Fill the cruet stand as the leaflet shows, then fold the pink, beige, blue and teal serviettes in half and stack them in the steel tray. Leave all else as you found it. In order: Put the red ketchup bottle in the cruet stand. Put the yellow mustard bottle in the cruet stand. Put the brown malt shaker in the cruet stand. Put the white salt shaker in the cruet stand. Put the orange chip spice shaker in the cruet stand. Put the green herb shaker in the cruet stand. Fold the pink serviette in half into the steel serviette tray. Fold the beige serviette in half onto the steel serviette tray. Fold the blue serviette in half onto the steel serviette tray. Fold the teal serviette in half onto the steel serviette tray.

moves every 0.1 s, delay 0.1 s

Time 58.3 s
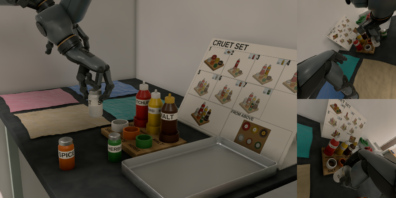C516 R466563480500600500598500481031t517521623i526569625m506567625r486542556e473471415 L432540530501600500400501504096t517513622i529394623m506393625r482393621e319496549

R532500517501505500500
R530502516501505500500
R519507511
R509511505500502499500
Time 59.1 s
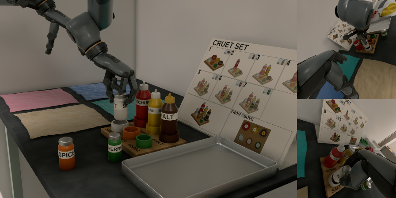C516 R479569487500600500596500473031t517521623i526569625m506567625r486542556e471475419 L432540530501600500400501504096t517513622i529394623m506393625r482393621e319496549

hold
R499502499
R498504498500499501500
R498507498
R499509499
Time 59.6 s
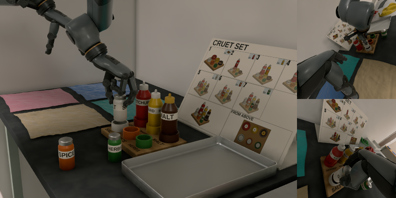C516 R479570487500600500597500474031t517521623i526569625m506567625r486542556e471476419 L432540530501600500400501504096t517513622i529394623m506393625r482393621e319496549

R500510500
R500509500
R500508500
R500507500
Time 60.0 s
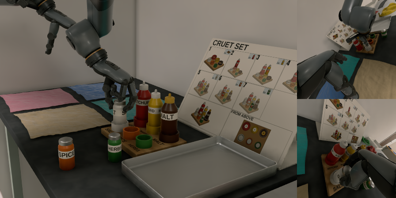C516 R478574487500600500597500474031t517521623i526569625m506567625r486542556e470478420 L432540530501600500400501504096t517513622i529394623m506393625r482393621e319496549

R500505500
R500503500
hold
hold
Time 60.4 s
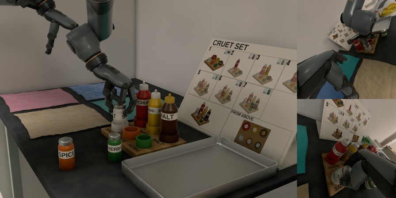C516 R478576487500600500597500474031t517521623i526569625m506567625r486542556e470479420 L432540530501600500400501504096t517513622i529394623m506393625r482393621e319496549

hold
Rt500507499i500496499m500497499
Rt500501500i500499500m500499500
Rt500499500i500501500m500501500
Rt500499500i500502500m500502500
Rt500498500i500502500m500503500
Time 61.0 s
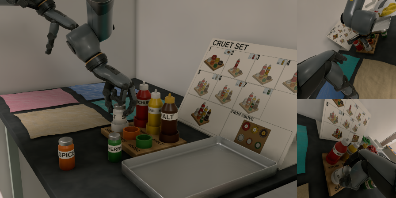C516 R478576487500600500597500474035t517519624i526571625m506569625r486542556e470479420 L432540530501600500400501504096t517513622i529394623m506393625r482393621e319496549

Rt500498500i500503500m500503500
Rt500492500i501509500m500511500r500499504
Ri501510500m500511500r500498506
Rt500495500r500498508
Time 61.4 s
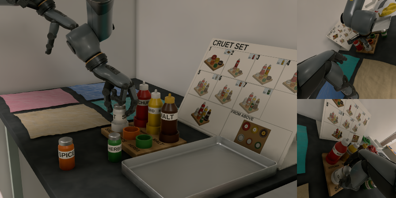C516 R478576487500600500597500474050t517512624i526579625m506578625r487541560e470479420 L432540530501600500400501504096t517513622i529394623m506393625r482393621e319496549

Rt500499500
Rr500500504
hold
hold
hold
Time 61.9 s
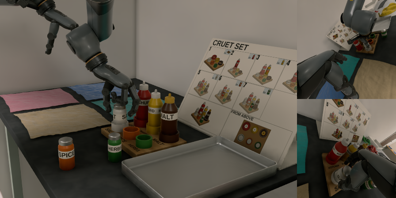C516 R478576487500600500597500474054t517511624i527582625m506582625r487540566e470479420 L432540530501600500400501504096t517513622i529394623m506393625r482393621e319496549

R500494500
R500486500
R499477500
R499470499
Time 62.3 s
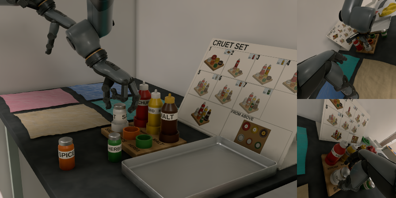C516 R478569487500600500597500474054t517511624i527582625m506582625r487540566e471476419 L432540530501600500400501504096t517513622i529394623m506393625r482393621e319496549

R497468495
R494471489m500501500
R488483478
R483495467t500499500i500501500e506496476
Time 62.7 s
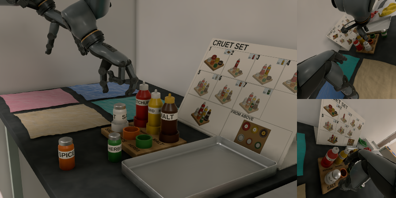C516 R476559482500600500597500474054t517511624i527582625m506582625r487540566e474468413 L432540530501600500400501504096t517513622i529394623m506393625r482393621e319496549

R480502461
R479504460i500501500m500501500
R479504460
R479505460t500499500i500501500
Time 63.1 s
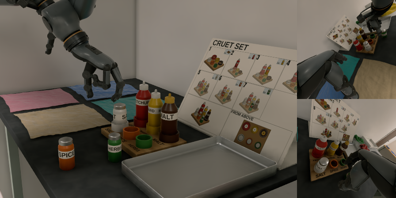C516 R467560465500600501597500474056t517511624i527583625m506583625r487540566e476467402 L432540530501600500400501504096t517513622i529394623m506393625r482393621e319496549

R478505460
R479504460i500501500m500501500
R479504460
R479506461
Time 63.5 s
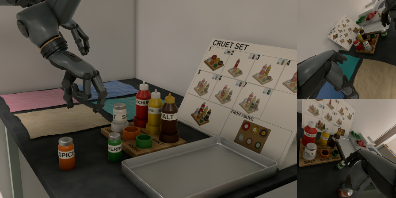C516 R457562447500600501597501474057t517510624i527584625m506584625r487540566e476467392 L432540530501600500400501504096t517513622i529394623m506393625r482393621e319496549

R482511467
R486518474
R492527485
R497532495
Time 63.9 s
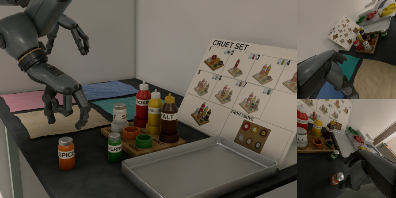C516 R451570436500600501597501474057t517510624i527584625m506584625r487540566e475471388 L432540530501600500400501504096t517513622i529394623m506393625r482393621e319496549

R500530499
R500524500
R500516500
R500509500
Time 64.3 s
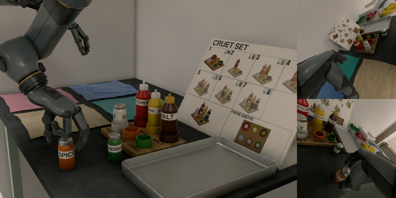C516 R451581436499600500597501474057t517510624i527584625m506584625r487540566e474478391 L432540530501600500400501504096t517513622i529394623m506393625r482393621e319496549

R500504500
hold
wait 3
Rt500505500i500495500m500495500
hold
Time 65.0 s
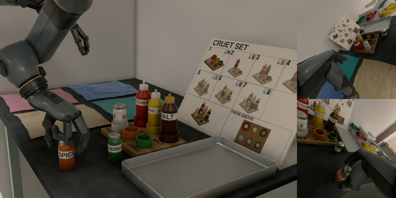C516 R451581436499600500597501474057t517510624i527584625m506584625r487540566e474479391 L432540530501600500400501504096t517513622i529394623m506393625r482393621e319496549

Rt500505500i500495500m500495500
Rt500504500i500495500m500495500
Rt500504500i500495500m500494500
Rt500504500i500495500m500495500
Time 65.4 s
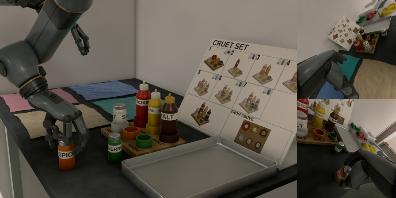C516 R451581436499600500597501474045t517516624i526577625m506577625r487540566e474479391 L432540530501600500400501504096t517513622i529394623m506393625r482393621e319496549

Rt500504500i500495500m500494500
Rt500504500i500495500m500494500
Rt500504500i500495500m500494500
Rt500504500i499495500m500494500
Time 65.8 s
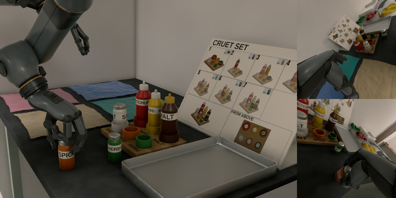C516 R451581436499600500597501474032t517521624i526570625m506569625r487540566e474479391 L432540530501600500400501504096t517513622i529394623m506393625r482393621e319496549

Rt500499500i499495500m500497500
Rt500504499i500498499m500498499
Rt501510498i500497499m500497498r500500498
Rt501516497i500496499m500495498r500500497
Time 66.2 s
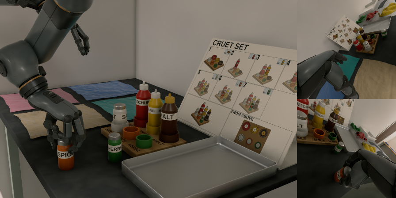C516 R451581436499600500597501474030t517521624i525568625m506567625r487540566e474479391 L432540530501600500400501504096t517513622i529394623m506393625r482393621e319496549

Ri500495499
Ri499493498m500493498r500500497
Rr500500497
hold
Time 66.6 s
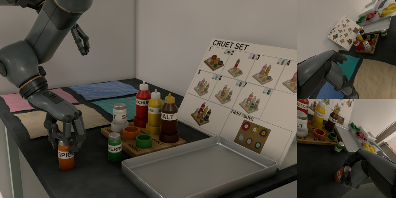C516 R451581436499600500597501474029t517523623i525568625m506567625r487541562e474479391 L432540530501600500400501504096t517513622i529394623m506393625r482393621e319496549

Rr500500497
R500496500
R500490500500500499500
R500482500r500501498
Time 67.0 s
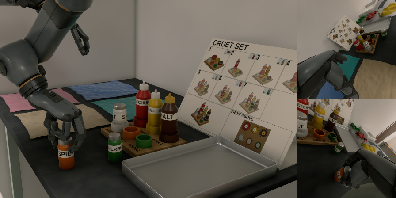C516 R451580436500600501597500474029t517523623i525568624m506567625r487541559e474478391 L432540530501600500400501504096t517513622i529394623m506393625r482393621e319496549

R500474500
R501469501
R503468503499501500500r500501499
R508473509
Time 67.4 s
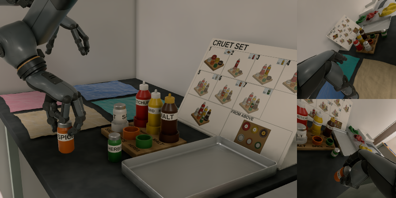C516 R452567436500600500596500474029t517523623i525568624m506567625r487542557e476470388 L432540530501600500400501504096t517513622i529394623m506393625r482393621e319496549

R514482516
R521491521
R525496525
R527499527
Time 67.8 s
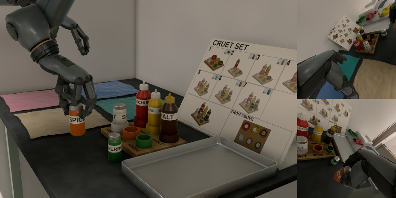C516 R460562445500600499596499473029t517523623i525568624m506567625r486542557e476466390 L432540530501600500400501504096t517513622i529394623m506393625r482393621e319496549

R527500528
R527499528
R527499528
R527499527
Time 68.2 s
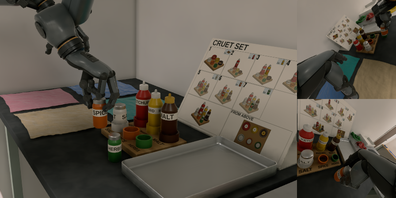C516 R472562457500600499596499473029t517523623i525568624m506567625r486542557e476465396 L432540530501600500400501504096t517513622i529394623m506393625r482393621e319496549

R527499527
R527500527
R526501526
R521505521
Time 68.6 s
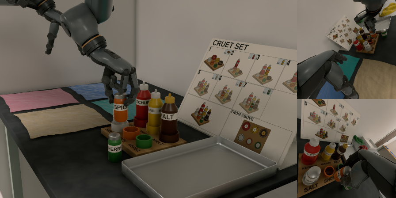C516 R484563469500600499596500473029t517523623i525568624m506567625r486542557e476467403 L432540530501600500400501504096t517513622i529394623m506393625r482393621e319496549

R513512513
R506517506
R502515501
R500510499
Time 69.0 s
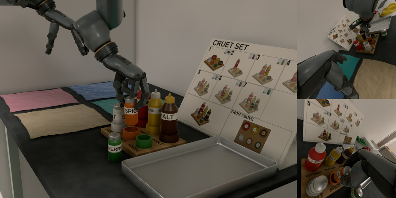C516 R488569472500600499596499473029t517523623i525568624m506567625r486542557e475471407 L432540530501600500400501504096t517513622i529394623m506393625r482393621e319496549

hold
hold
hold
R499502501501500500500
R499504502
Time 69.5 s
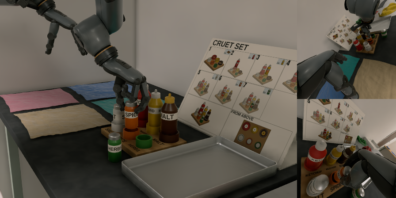C516 R487570473500600500596500473029t517523623i525568624m506567625r486542557e475472407 L432540530501600500400501504096t517513622i529394623m506393625r482393621e319496549

R499507501501499501500
R500508500
R501509499500500500500
R500509500
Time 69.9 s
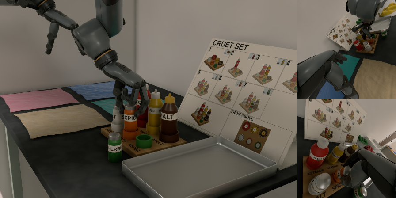C516 R487574473500600501597501474029t517523623i525568624m506567625r486542557e475474407 L432540530501600500400501504096t517513622i529394623m506393625r482393621e319496549

R500508500
R500506500
R499504500
R499503500
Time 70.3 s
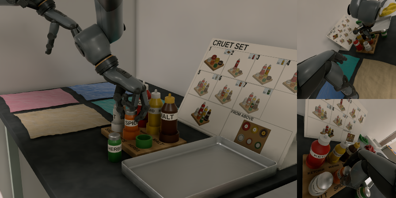C516 R487576473500600501597500474029t517523623i525568624m506567625r486542557e474476408 L432540530501600500400501504096t517513622i529394623m506393625r482393621e319496549

hold
hold
hold
Rt501507499i500497500m500496499
Rt500501500i500499500m500499500
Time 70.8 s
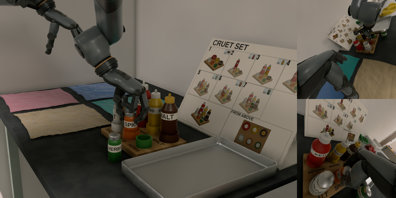C516 R487577473500600501597500474029t517522624i525568625m506567625r486542557e474476408 L432540530501600500400501504096t517513622i529394623m506393625r482393621e319496549

Rt500499500i500501500m500501500
Rt500498500i500502500m500502500
Rt500498500i500502500m500503500
Rt500498500i500503500m500503500
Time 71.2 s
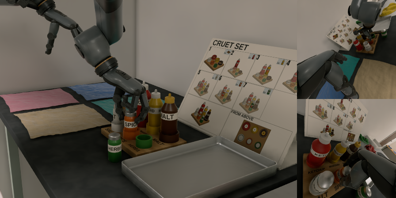C516 R487577473500600501597500474033t517520624i526570625m506569625r486542557e474476408 L432540530501600500400501504096t517513622i529394623m506393625r482393621e319496549

Rt500493500i501508500m500510500r500499504
Rt500493500i501509500m500510500r500499505
Rt500495500r500499505
Rr500499505
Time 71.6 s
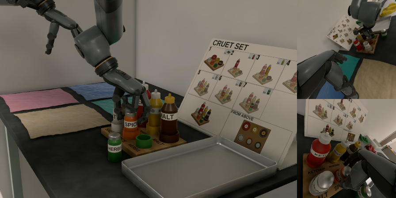C516 R487577473500600501597500474049t516513624i526579625m506579625r487541561e474476408 L432540530501600500400501504096t517513622i529394623m506393625r482393621e319496549

Rr500499505
hold
hold
hold
R500493500
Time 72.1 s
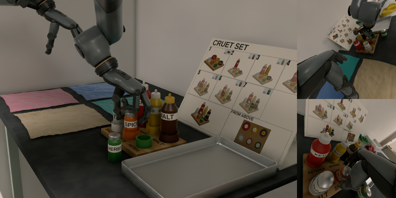C516 R487577473500600501597500474051t516513624i527580625m506580625r487540566e474476408 L432540530501600500400501504096t517513622i529394623m506393625r482393621e319496549

R500485500
R500477500
R499472499
R498470495
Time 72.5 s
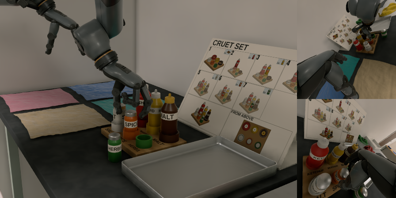C516 R487569473500600501597500474051t516513624i527580625m506580625r487540566e475470406 L432540530501600500400501504096t517513622i529394623m506393625r482393621e319496549

R496474489i500501500m500501500
R493485478
R490497468t500499500i500502500
R488504463i500501500
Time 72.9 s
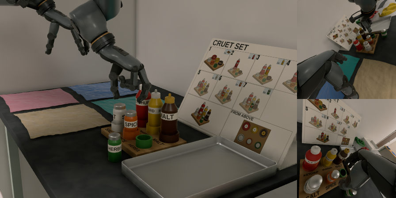C516 R485561466500600501597500474052t516513624i527581625m506581625r487540566e476464397 L432540530501600500400501504096t517513622i529394623m506393625r482393621e319496549

R488506462i500501500m500501500
R488509464
R489513469
R493523480
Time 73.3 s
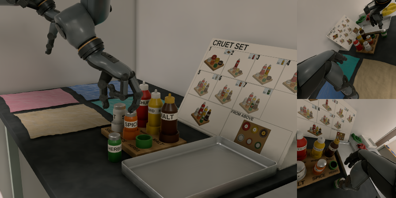C516 R480564450500600501597500474053t516512624i527582625m506582625r487540566e476463387 L432540530501600500400501504096t517513622i529394623m506393625r482393621e319496549

R497531490
R499534496
R500530500
R500523500
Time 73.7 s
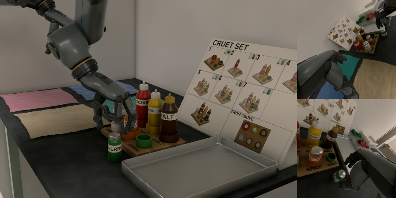C516 R478578446499600501597501474053t516512624i527582625m506582625r487540566e475471389 L432540530500600500400500504096t517513622i529394623m506393625r482393621e319496549

R500516500
R500508499
R500502500
hold
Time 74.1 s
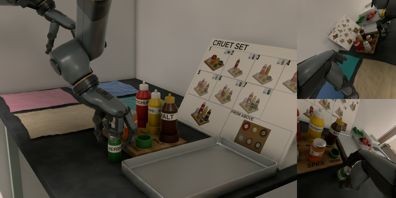C516 R478582446500600501596501474053t516512624i527582625m506582625r487540566e475474390 L432540530501600500400501504096t517513622i529394623m506393625r482393621e319496549

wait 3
Rt500505500i500495500m500494500
hold
Rt500505500i500495500m500494500
Rt500504500i500495500m500494500
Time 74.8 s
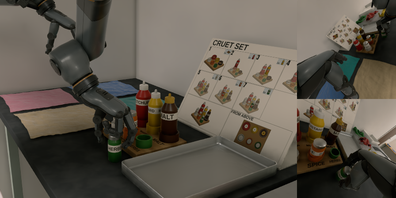C516 R478582446500600501597501474045t516516624i526577625m506577625r487540566e475474390 L432540530501600500400501504096t517513622i529394623m506393625r482393621e319496549

Rt500504500i499495500m500494500
Rt500504500i499495500m500494500
Rt500504500i499495500m500494500
Rt500505500i499494500m500494500
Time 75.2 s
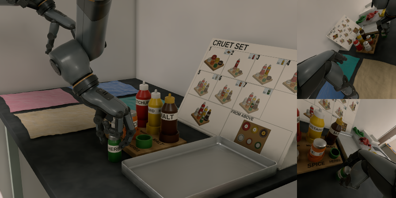C516 R478582446500600501597501474034t516520624i526572625m506570625r487540566e475474390 L432540530501600500400501504096t517513622i529394623m506393625r482393621e319496549

Rt500505500i499494500m500494500
Rt500505500i499494500m500494500
Rt501504499i500498499m500498498
Rt501509498i500497499m500496498r500500498
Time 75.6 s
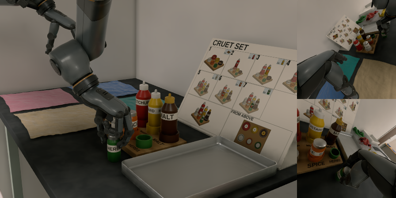C516 R478582446500600501596501474027t516522624i525566625m506565626r487540566e475474390 L432540530501600500400501504096t517513622i529394623m506393625r482393621e319496549

Rt502514496i500495498m500494497r500500497
Rt501515496i500494498
Rt501514497i499492498m500492497r500500497
Rr500500497
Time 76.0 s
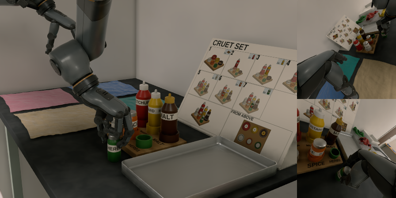C516 R478582446500600501597501474025t517524623i525567625m506565625r487540564e475474390 L432540530501600500400501504096t517513622i529394623m506393625r482393621e319496549

hold
Rr500500497
hold
R500496500
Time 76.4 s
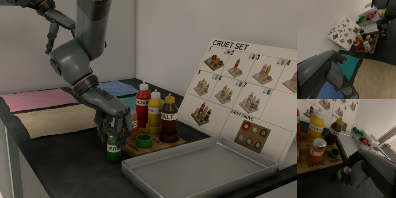C516 R478582446500600501597501474025t517524623i525566625m506564625r487540560e475474390 L432540530501600500400501504096t517513622i529394623m506393625r482393621e319496549

R500490500r500501498
R500481500
R500473500
R502471501r500501499
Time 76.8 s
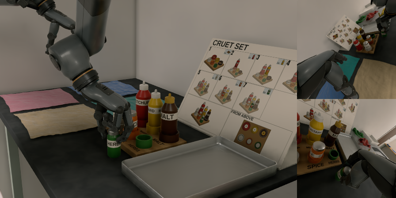C516 R478575446500600501597500474025t517524623i525566625m506564625r487541558e476469388 L432540530501600500400500504096t517513622i529394623m506393625r482393621e319496549

R505473503499501499500
R511480508
R518489514
R525495517
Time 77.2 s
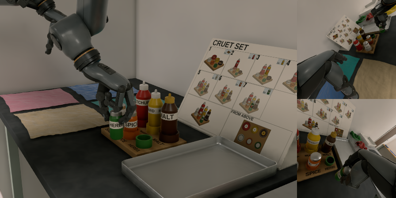C516 R482566449501600500596499473025t517524623i525566625m506564625r487542557e476465388 L432540530501600500400501504096t517513622i529394623m506393625r482393621e319496549

R527498519
R526500518
R523503516
R517507511
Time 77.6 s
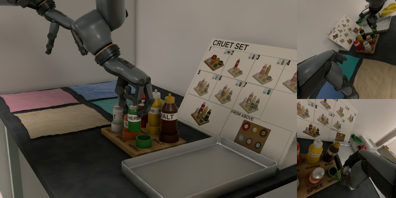C516 R494567457500600499596499473025t517524623i525566625m506564625r487542557e476466393 L432540530501600500400501504096t517513622i529394623m506393625r482393621e319496549

R508511506
R502510501
hold
R500501499
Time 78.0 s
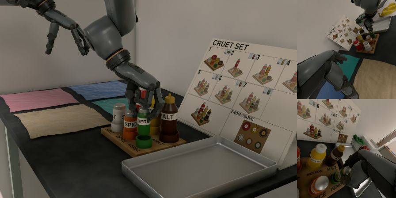C516 R497570459500600500596499473025t517524623i525566625m506564625r487542557e476468395 L432540530501600500400500504096t517513622i529394623m506393625r482393621e319496549

hold
hold
R500502500
R500504500
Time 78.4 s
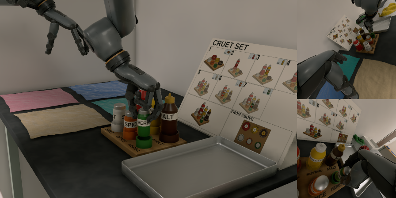C516 R497571459501600500596499473025t517524623i525566625m506564625r487542557e476469395 L432540530501600500400501504096t517513622i529394623m506393625r482393621e319496549

R500507500
R500509500500499501500
R500509500
R500509500
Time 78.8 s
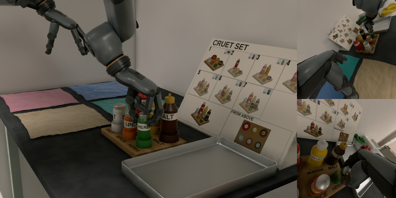C516 R497574459500600500597500474025t517524623i525566625m506564625r487542557e476471396 L432540530501600500400501504096t517513622i529394623m506393625r482393621e319496549

R499508500
R500507500
R500505500501500500500
R500503500
